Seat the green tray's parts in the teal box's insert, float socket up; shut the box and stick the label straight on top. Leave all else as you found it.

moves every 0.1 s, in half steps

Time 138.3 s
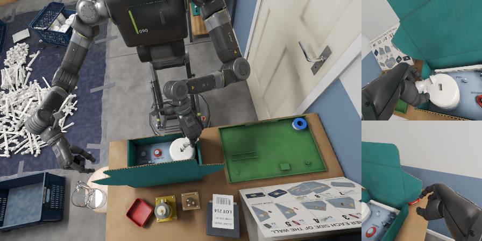C565 R392680289560579492513480403005t515538624i521580626m505536572r491533567l480534562e343680385 L478699313491599486446508584023t515480624i516428626m506455562r490457556l478458550e532681384

L391502463498532505500e440492468
L392508462498532505500e439492470
L397518460498532504500e439492474
L398526458497532503500e439492479
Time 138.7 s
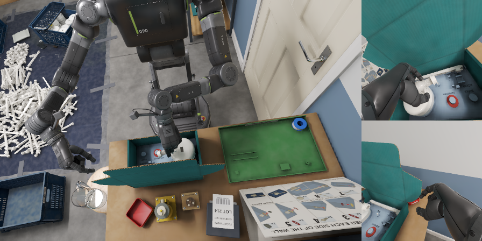C565 R392680289560579492513480403005t515538624i521580626m505536572r491533567l480534562e343680385 L456701305486598488466507594023t515480624i516428626m506455562r490457556l478458550e520680378

L401534457496530505500e438492482
L406540459498530505500e439492485
L424546465498524504500e447496491
L444548474497518503500
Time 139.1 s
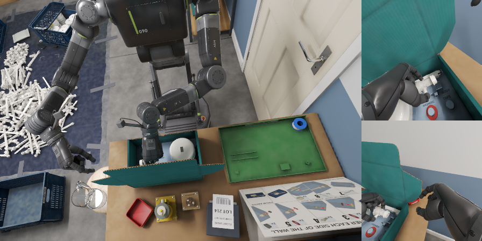C565 R392680289560579492513480403005t515538624i521580626m505536572r491533567l480534562e343680385 L438710297482598490484507598023t515480624i516428626m506455562r490457556l478458550e507678374

L469552486497510503500
L491552496e491506505
L504536502
hold
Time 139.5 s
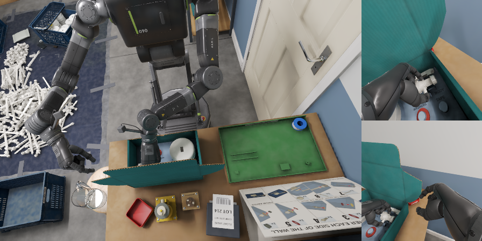C565 R393680289560579492513480403005t515538624i521580626m505536572r491533567l480534562e343680385 L435719296481598489487508599023t515480624i516428626m506455562r490457556l478458550e504679375

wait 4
L504498502
hold
L504498502
hold
hold
